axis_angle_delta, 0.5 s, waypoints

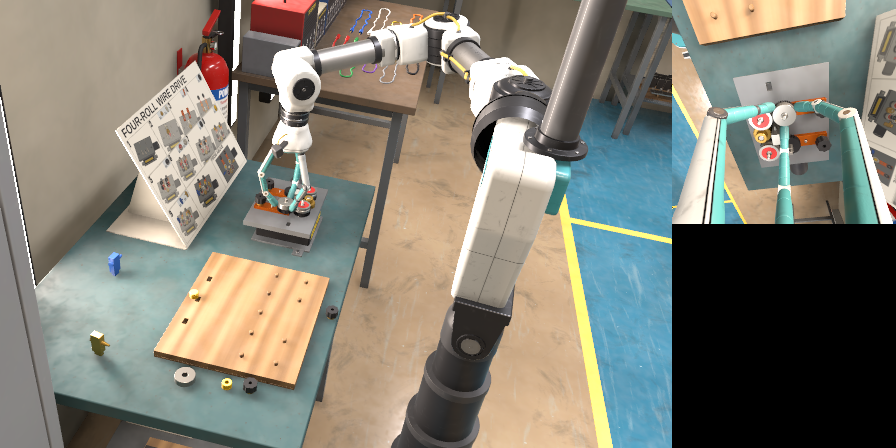R 455 -308 100, 0 0 -100, 84 -55 0, 34, tips 0 -22 200, 20 12 200, -21 13 200. Camera 86 879 918, 17 -80 -57, -95 -29 12

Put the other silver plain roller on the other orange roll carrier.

position: 0.0 0.0 0.0; gripper: 4.7; thumb: 0.0 -0.7 0.0; index: 0.5 0.2 0.0; middle: -0.4 0.2 0.0
